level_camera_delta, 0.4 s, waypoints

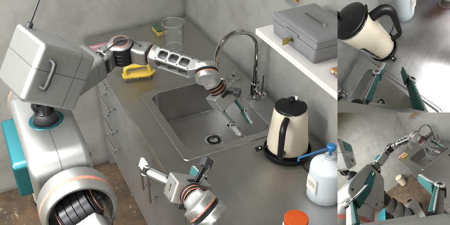R -52 971 1119, -35 24 91, 87 43 23, 144. L 217 1217 1616, 50 86 -7, -70 36 -61, 51. Camera 1354, -3 58 82, 100 5 0

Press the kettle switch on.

R500500500500500500501 L483477502500500501548
